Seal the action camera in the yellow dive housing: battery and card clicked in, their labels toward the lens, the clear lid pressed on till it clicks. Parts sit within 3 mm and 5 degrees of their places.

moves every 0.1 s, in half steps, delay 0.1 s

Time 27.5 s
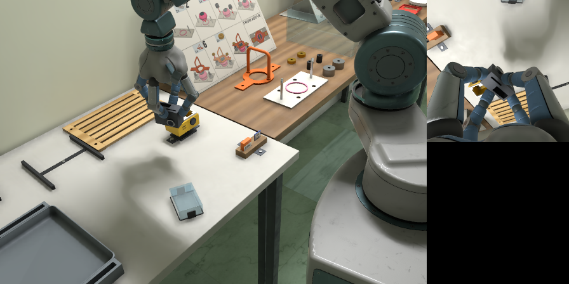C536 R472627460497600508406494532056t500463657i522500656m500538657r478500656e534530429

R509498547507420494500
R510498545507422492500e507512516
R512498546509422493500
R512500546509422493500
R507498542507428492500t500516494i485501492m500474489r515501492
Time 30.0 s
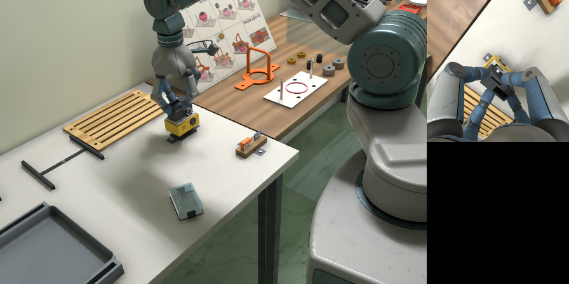C536 R476636480500600501432501426056t500463657i522500656m500538657r478500656e530540442

R501506503
hold
hold
hold
R500510500
R500520500
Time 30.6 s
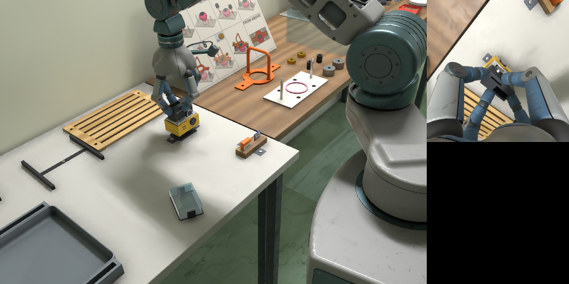C536 R476638480500600499432500426056t500463657i522500656m500538657r478500656e529541444

R500524500
R501520498
R501510498
Rt500517494i486501493m500473489r513501494
hold
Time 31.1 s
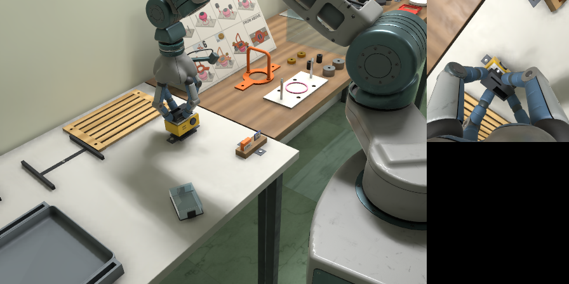C536 R476642480500600499432500426056t500463657i522500656m500538657r478500656e528543444

hold
R500500500t500513496i495501498m500479492r505501498
Rt500497503i510501504m500495501r486501507
Rt500470506i557500506m500523506r443500506
Rt500455503i583500494m500546503r417500493
Rt500456498i584500480m500552498r418500479
Rt500473496i547500482r450500479
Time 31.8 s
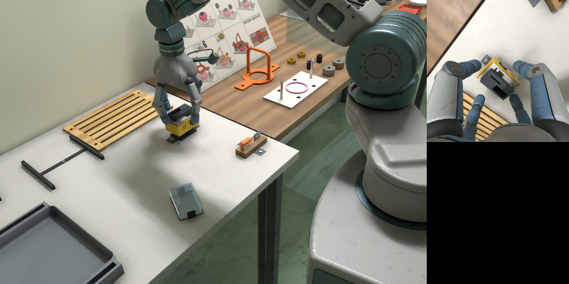C536 R476642480500600499432500426102t500436663i567500664m500557663r432500664e528543444

Rt500485496m500518495
Rt500493498i513500490r489500491
Ri511500491r492500493
R503486499500502500500t500511500m500489500
R503462497500504500500t500512500m500488500e516488493
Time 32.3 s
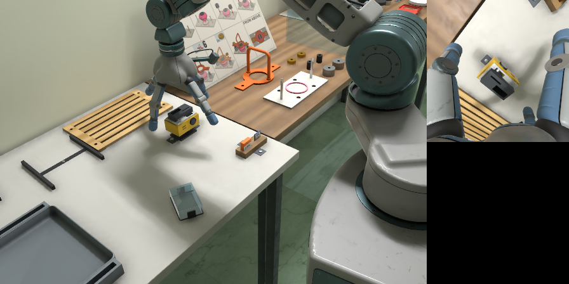C536 R476642480500600499432500426161t500407658i621500641m500593657r379500641e528543444

R517448490500520500500t500511500i501500499m500489500
R542454476500544500500t500510499m500490499
R562468464500566500500t500511500m500489500
R573484458500578500500t500510500m500489500
R575496457500582500500t500511500m500488500
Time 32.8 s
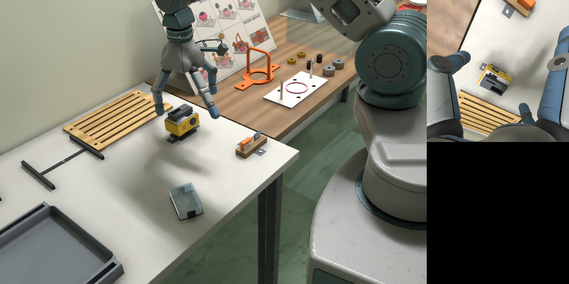C536 R484632475500600500414500450131t500426658i624500638m500576658r376500638e537534440

R576502455498582499500t500511500m500489500
R576500455498584499500t500511500m500489500
R576500455498584499500t500511500m500489500
R573502456498580499500t500512500m500488500
R568510458498576499500t500512500m500488500e551480475
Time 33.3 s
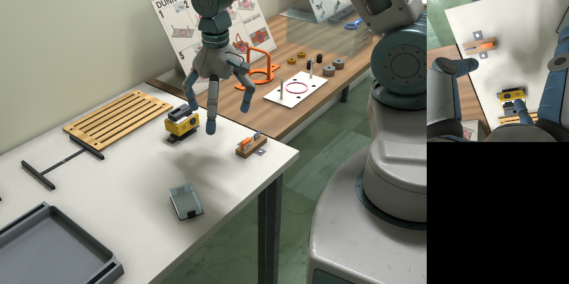C536 R504632464499600500403499524098t500442658i624500638m500559658r376500638e553524432

R557526465498564499500t500512500m500488500e534494485
R540546475498544499500t500513500m500488500e509506499
R520558487498524499500t500513500m500487500
R508554497t500513500m500487500
R503536499500502500500t500513500m500487500
